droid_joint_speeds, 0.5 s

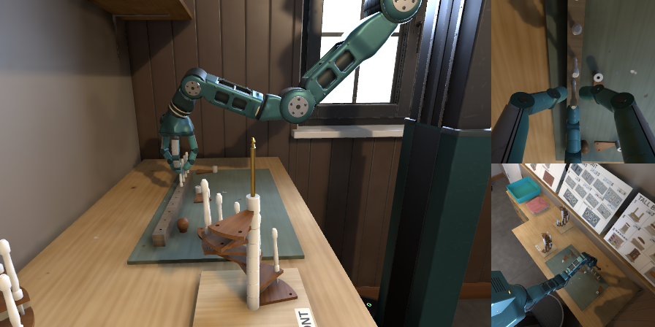R joints -3 38 72 -20 -75 -151, 638 -8 97, 0 0 -100, -89 46 0, 19, tips 0 -17 152, 16 9 152, -16 9 152. Torso joints 721. Base. Camera 473 779 337, -3 -96 -28, -100 3 -1

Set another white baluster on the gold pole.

[0.00, 0.00, 0.00, 0.00, 0.00, 0.00, 0.99, 0.000, 0.016, 0.000, -0.010, -0.005, 0.000, 0.014, -0.008, 0.000, 0.000, 0.000, 0.000, 0.000]
